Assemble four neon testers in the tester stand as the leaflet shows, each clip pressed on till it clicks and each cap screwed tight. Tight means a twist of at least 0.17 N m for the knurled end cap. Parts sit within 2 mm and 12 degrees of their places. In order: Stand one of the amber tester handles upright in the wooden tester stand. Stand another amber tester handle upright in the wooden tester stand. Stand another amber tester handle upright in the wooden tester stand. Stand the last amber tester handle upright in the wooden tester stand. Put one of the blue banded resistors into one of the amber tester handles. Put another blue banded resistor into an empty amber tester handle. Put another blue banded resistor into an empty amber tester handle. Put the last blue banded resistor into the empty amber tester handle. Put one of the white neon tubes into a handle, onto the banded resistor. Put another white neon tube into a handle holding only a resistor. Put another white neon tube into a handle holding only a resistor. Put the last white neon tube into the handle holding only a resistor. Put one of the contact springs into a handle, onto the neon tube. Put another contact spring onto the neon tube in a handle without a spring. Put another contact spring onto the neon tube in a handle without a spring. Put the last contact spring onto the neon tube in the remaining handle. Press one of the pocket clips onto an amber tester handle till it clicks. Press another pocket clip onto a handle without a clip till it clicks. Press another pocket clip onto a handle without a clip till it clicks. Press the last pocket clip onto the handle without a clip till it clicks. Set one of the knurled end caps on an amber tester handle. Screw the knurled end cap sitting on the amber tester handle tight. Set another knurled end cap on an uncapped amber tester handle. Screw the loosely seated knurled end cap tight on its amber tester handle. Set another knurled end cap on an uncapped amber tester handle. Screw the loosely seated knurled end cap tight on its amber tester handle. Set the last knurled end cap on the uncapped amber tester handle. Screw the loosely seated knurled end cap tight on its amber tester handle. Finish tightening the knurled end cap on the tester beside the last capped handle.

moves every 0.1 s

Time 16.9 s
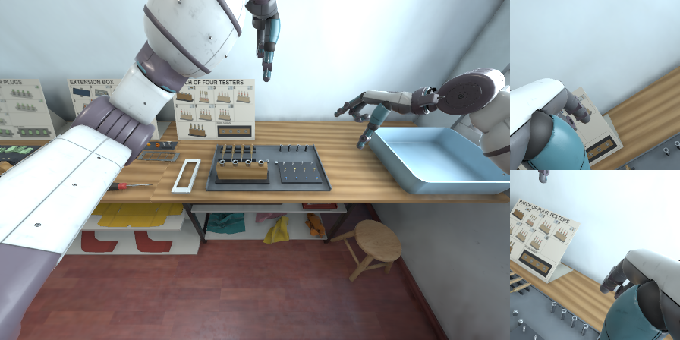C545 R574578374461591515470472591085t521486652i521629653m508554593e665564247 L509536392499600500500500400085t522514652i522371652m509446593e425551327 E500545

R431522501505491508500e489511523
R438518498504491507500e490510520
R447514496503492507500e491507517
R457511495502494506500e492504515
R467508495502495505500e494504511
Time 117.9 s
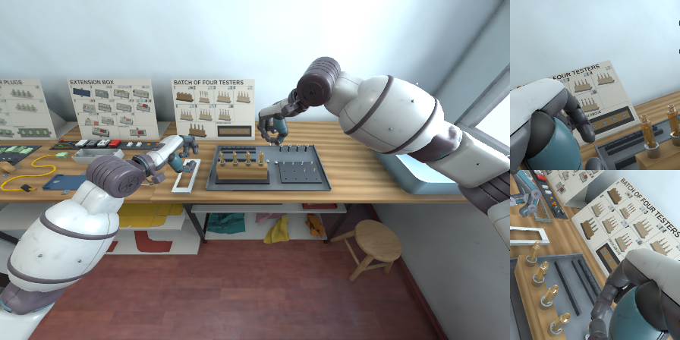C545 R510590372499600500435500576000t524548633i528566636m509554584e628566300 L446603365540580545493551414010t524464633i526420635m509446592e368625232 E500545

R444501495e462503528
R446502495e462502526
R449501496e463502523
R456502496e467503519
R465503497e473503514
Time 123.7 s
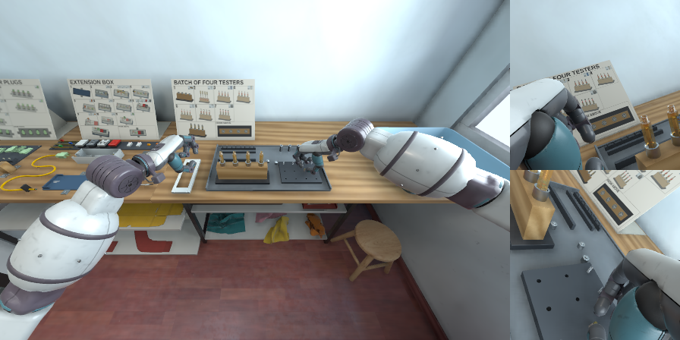C545 R553629378499600500435499576004t524541633i526576636m509555592e648576274 L446603365540580545493551414010t524464633i526420635m509446592e368625232 E500545

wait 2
Rt500504500i500496500
Rt500506500i501495500
Ri501495500
Rt500504500i501495500
Rt500503500i500495500
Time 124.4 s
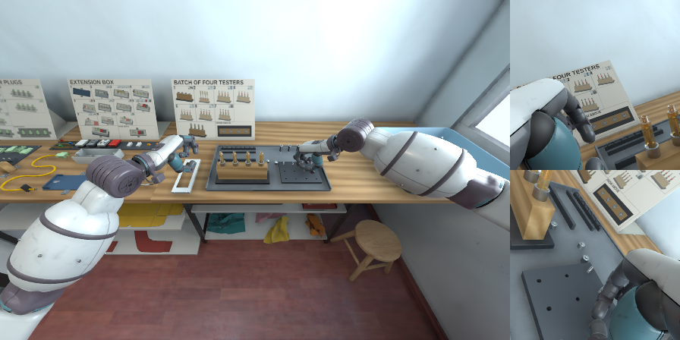C545 R553629378499600500435499576000t524547633i528569636m509555592e648576274 L446603365540580545493551414010t524464633i526420635m509446592e368625232 E500545

Rt500503500i500495500
Rt500504500
R500499500t500501499i500498499
R500498500t501502498i501497498m500500497
R500497500m500499496
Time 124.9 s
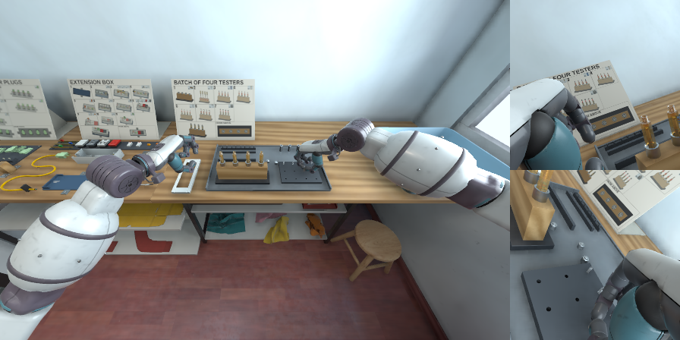C545 R553629377499600500435499576000t524548634i528566636m509555591e648575274 L446603365540580545493551414010t524464633i526420635m509446592e368625231 E500545

R500492500t501504498i501496498m500500496
R500486500m500500496
R498476500
R495466500m500500496e501486506
R486460499
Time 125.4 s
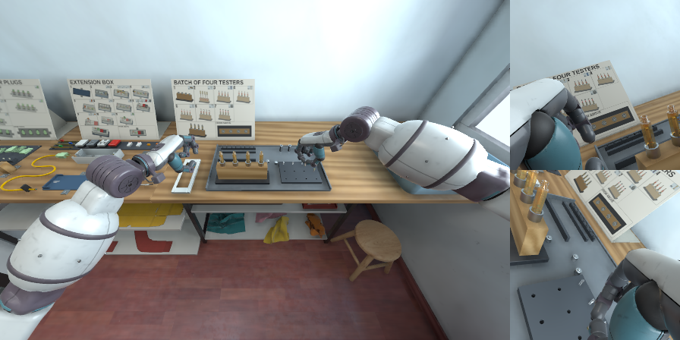C545 R552620377499600500435499576000t524548634i528566636m509555585e648572275 L446603365540580545493551414010t524464633i526420635m509446592e368625231 E500545

R475459497
R465462495
R462463496
R460465495
R460465495e480489527
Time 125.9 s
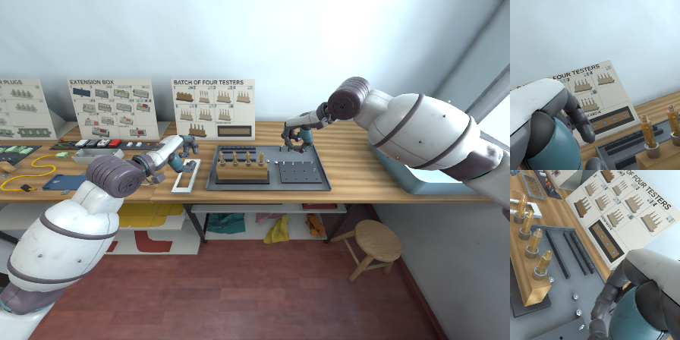C545 R534599375499600500435499576000t524548634i528566636m509555584e642568286 L446603365540580545493551414010t524464633i526420635m509446592e368625231 E500545

R458469494e478489528
R454476494e474493529
R450487494e470499529
R448494494e467502528
R449499494e467504526
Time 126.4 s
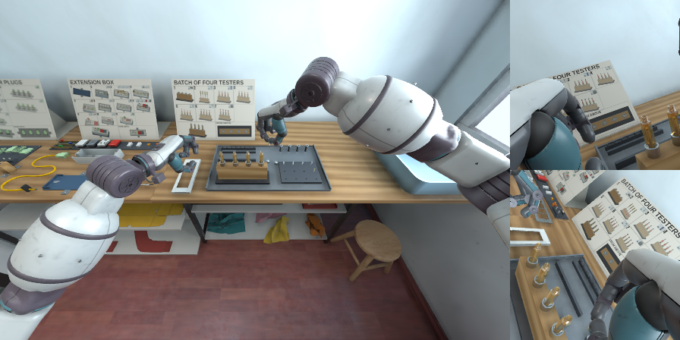C545 R510590372499600500435500576000t524548634i528566636m509555584e628566300 L446603365540580545493551414010t524464633i526420635m509446592e368625232 E500545

R452502494e469504523
R460503495
R470504497
R481507498
R491509499
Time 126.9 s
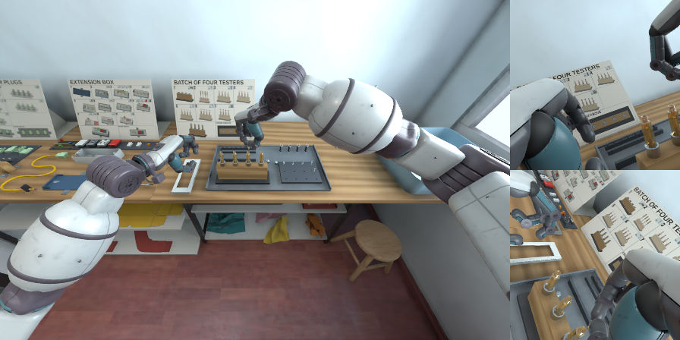C545 R494592370500600500435500576000t524548634i528566636m509555584e615568309 L446603365540580545493551414010t524464633i526420635m509446592e368625232 E500545

R497508499
hold
R500501500
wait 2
R500502500
R500504500
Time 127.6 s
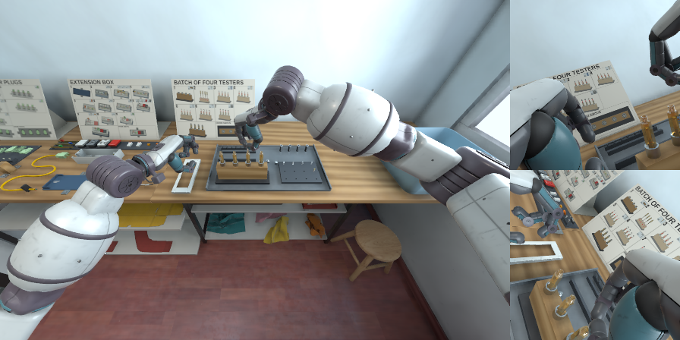C545 R493594370499600500435500576000t524548634i528566636m509555584e615569309 L446603365540580545493551414010t524464633i526420635m509446592e368625231 E500545

R500506500
R500506500
R500506500
R500505500
R500503500
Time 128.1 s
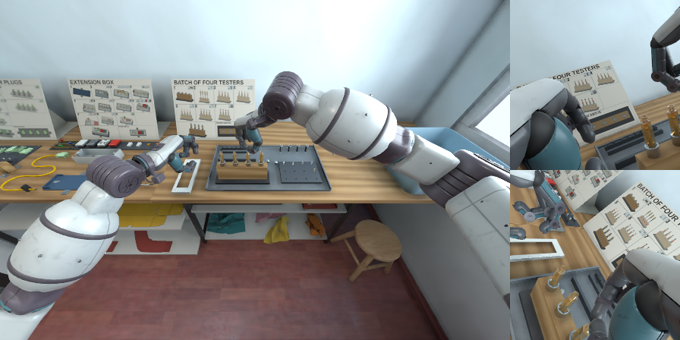C545 R493597370499600500435500576000t524548634i528566636m509555584e615571308 L446603365540580545493551414010t524464633i526420635m509446592e368625231 E500545

hold
hold
R500499500t500502499i500498499
R500498500t500501500i500499500
Rt500499500i500501500
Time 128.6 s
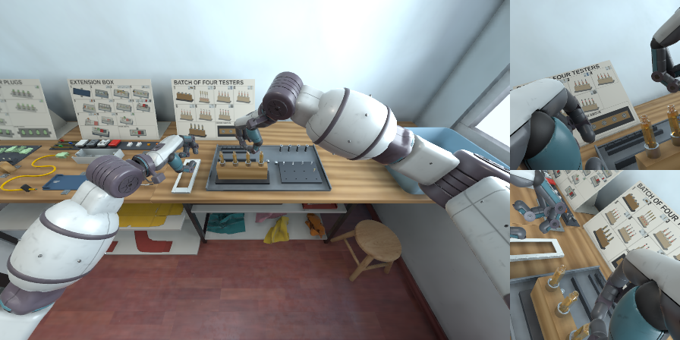C545 R493597370499600500435500576000t524547634i528566636m509555584e615571308 L446603365540580545493551414010t524464633i526420635m509446592e368625231 E500545

R501497500
R504493501t500498500i500503500m500500502
R510489501t500495500i499507500m500500505
R521490503t500493499i499508499m500500507
R532493504m499500506e524493486
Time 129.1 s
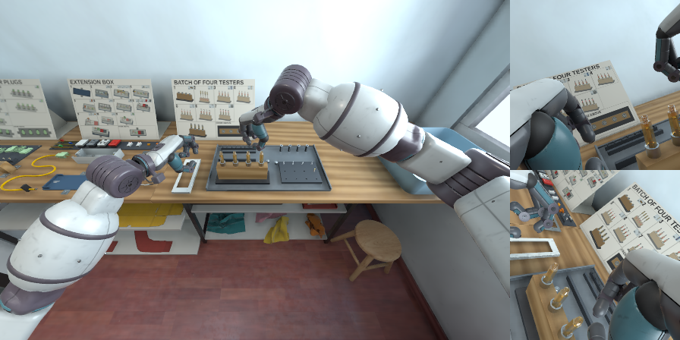C545 R499593371499600500435499576003t524541633i527574635m509554590e618569307 L446603365540580545493551414010t524464633i526420635m509446592e368625231 E500545

R543496506t500498500e531493480
R550497507m500500502e534493476
R553500507e535494473
R553503507m500500501
R551511506
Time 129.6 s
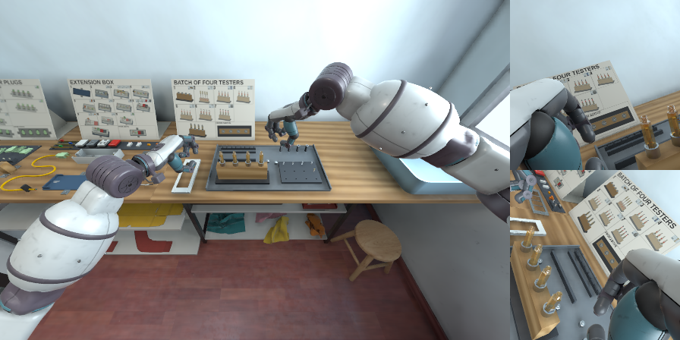C545 R524593374499600500435499576004t524540633i527576635m509554593e634566295 L446603365540580545493551414010t524464633i526420635m509446592e368625231 E500545

R549520506
R547526505
R546528505
R545529505e522501472
R545529505
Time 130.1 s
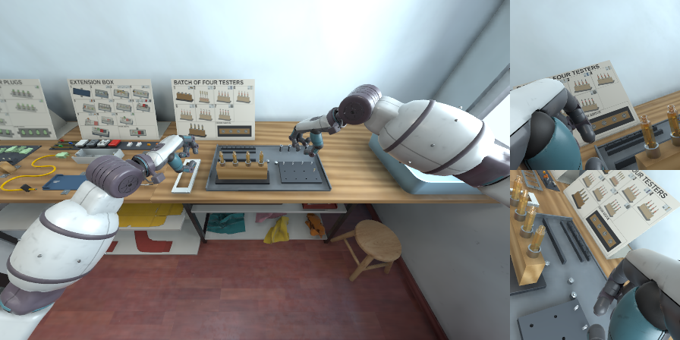C545 R548606377499600500435499576004t524540633i527576635m508554593e646568280 L446603365540580545493551414010t524464633i526420635m509446592e368625231 E500545

R545529505
R542530504
R533529503
R522527502
R510522501
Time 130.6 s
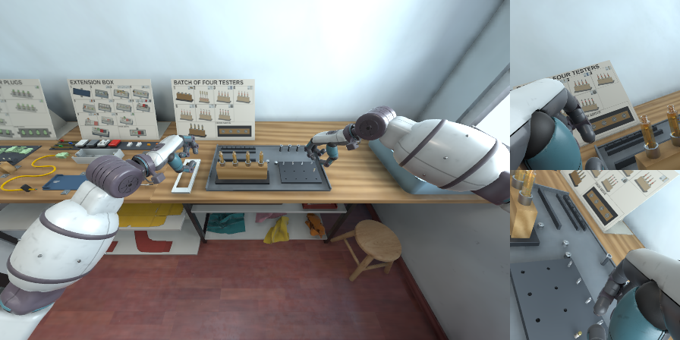C545 R564621379499600500435499576004t524540633i527576635m508554593e652570270 L446603365540580545493551414010t524464633i526420635m509446592e368625231 E500545

R503515501
R500508500
hold
hold
hold
R498504499
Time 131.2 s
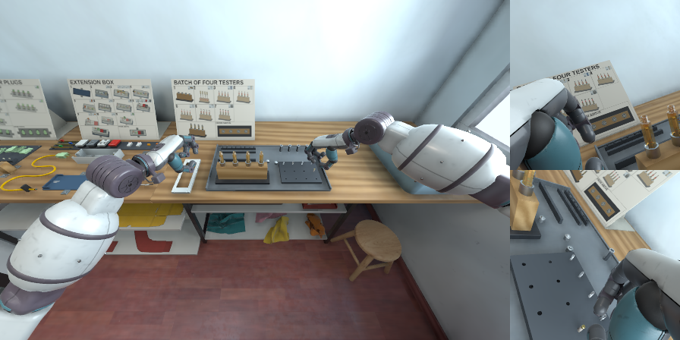C545 R564624379499600500435499576004t524540633i527576635m508554593e652571270 L446603365540580545493551414010t524464633i526420635m509446592e368625232 E500545

R496508497
R496511497
R498511498
R499510499
R500508500
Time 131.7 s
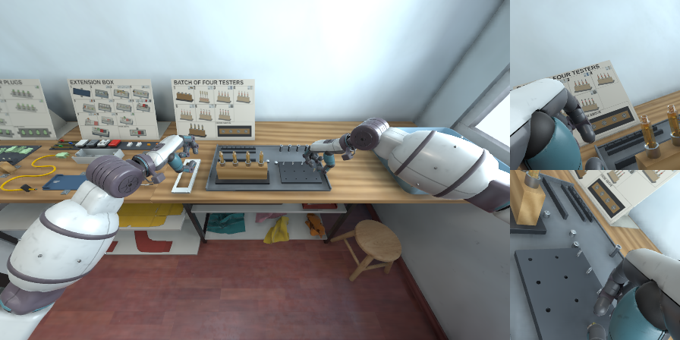C545 R563629378499600500435499576004t524540633i527576635m508554593e652573269 L446603365540580545493551414010t524464633i526420635m509446592e368625231 E500545

R500504500
hold
R500500500
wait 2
Rt500504500i500497500
Rt500505500i500495500
